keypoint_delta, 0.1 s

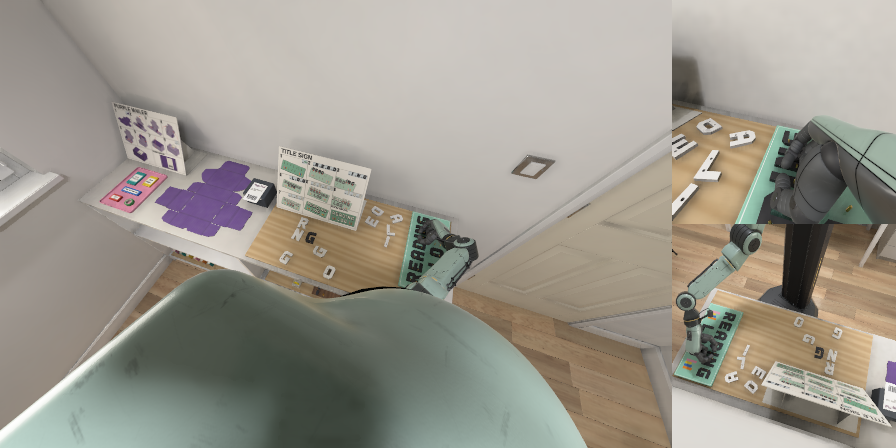R 380 896 493, -44 88 19, 40 0 91, 3, tips 22 40 129, 24 69 131, 8 54 76, -13 51 67. Base. Head 41 58. Camera 937, 0 85 52, 100 0 0

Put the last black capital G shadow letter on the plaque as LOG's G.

R486485498499500498506500509t500494500i499507500m500499507r500497506 B500500500
